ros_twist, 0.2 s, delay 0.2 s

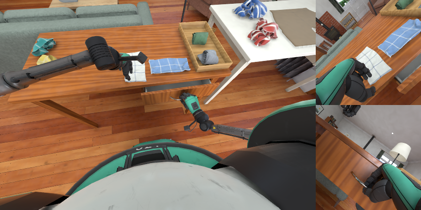R 406 -227 683, 71 19 -68, 65 18 74, 0, tips 16 38 124, 18 55 126, 5 52 125, -13 49 122, -27 50 110. L 474 54 882, 0 -1 -100, -99 17 0, 26, tips 15 -26 124, 21 -67 125, 4 -67 125, -13 -68 122, -27 -70 110. Base. Head -10 58. Camera 119 -12 1273, 41 -9 -91, -17 -98 2

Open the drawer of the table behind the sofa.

right_twist: {linear: {x: -0.058, y: 0.004, z: -0.001}, angular: {x: 0.00, y: 0.00, z: 0.00}}
right_gripper: {position: 0.000}
right_thumb: {thumb_x: 0.000, thumb_y: 0.000, thumb_z: 0.000}
right_index: {index_x: 0.000, index_y: 0.000, index_z: 0.000}
right_middle: {middle_x: 0.000, middle_y: 0.000, middle_z: 0.000}
right_ring: {ring_x: 0.000, ring_y: 0.000, ring_z: 0.000}
right_little: {little_x: 0.000, little_y: 0.000, little_z: 0.000}
left_twist: {linear: {x: 0.000, y: 0.000, z: 0.000}, angular: {x: 0.00, y: 0.00, z: 0.00}}
left_gripper: {position: 0.026}
left_thumb: {thumb_x: 0.000, thumb_y: 0.000, thumb_z: 0.000}
left_index: {index_x: 0.000, index_y: 0.000, index_z: 0.000}
left_middle: {middle_x: 0.000, middle_y: 0.000, middle_z: 0.000}
left_ring: {ring_x: 0.000, ring_y: 0.000, ring_z: 0.000}
left_little: {little_x: 0.000, little_y: 0.000, little_z: 0.000}
cmd_vel: {linear: {x: 0.000, y: 0.000}, angular: {z: 0.00}}
head: {pan: 0.00, tilt: 0.00}
